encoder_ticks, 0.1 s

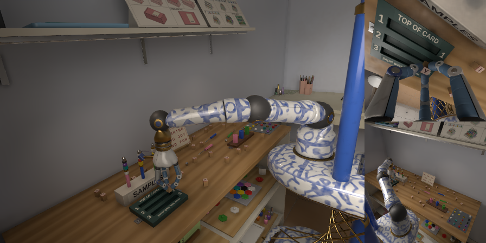R joints -72 72 -58 42 56 85 127, 418 530 60, -3 3 -100, 1 -100 -3, 15, tips 0 -14 145, 15 7 146, -14 7 146. Torso joints 474. Base. Camera -130 991 546, 66 -68 -32, -74 -67 -9
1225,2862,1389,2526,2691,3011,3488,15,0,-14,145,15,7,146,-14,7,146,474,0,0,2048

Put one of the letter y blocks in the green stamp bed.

1229,2866,1391,2525,2692,3007,3487,0,0,-11,144,3,4,141,-4,5,141,474,0,0,2048
